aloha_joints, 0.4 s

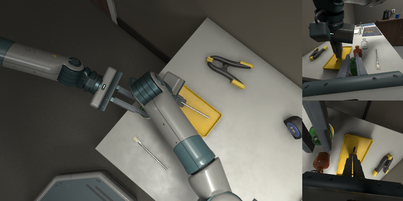R joints 79 3 -89 77 -121 100 -24, 693 10 28, 28 -29 -91, 96 16 24, 5. L joints 82 51 -115 106 26 19 -137, 599 74 69, 25 -93 -26, -97 -26 0, 19. Torso joints 648. Camera 501 -19 1005, 14 11 -99, 64 -77 0
[1.432, 0.885, -2.013, 1.856, 0.461, 0.324, -2.397, 0.15, 1.388, 0.055, -1.554, 1.344, -2.118, 1.742, -0.423, 0.04, 0.648]

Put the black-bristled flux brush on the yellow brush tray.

[1.431, 0.884, -2.013, 1.855, 0.461, 0.324, -2.397, 0.00, 1.382, 0.053, -1.557, 1.338, -2.123, 1.735, -0.424, 0.00, 0.648]
